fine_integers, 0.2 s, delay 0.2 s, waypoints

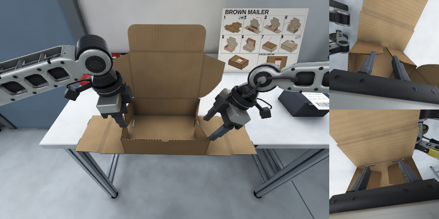R 416 -148 842, 0 41 -91, -100 -1 -1, 70. L 420 127 886, 12 -5 -99, 99 6 11, 41. Base. Head 0 45. Camera 120 0 1220, 71 0 -71, 0 -100 0
41582,-14835,84172,-19947,19742,4232,6984,41981,12695,88571,20748,21978,679,4103,0,0,0,17,7894

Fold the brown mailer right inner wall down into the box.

39028,-24334,84769,-20841,16492,4230,6964,42072,12787,87772,20752,22030,645,4094,40,38,-5,9,7892
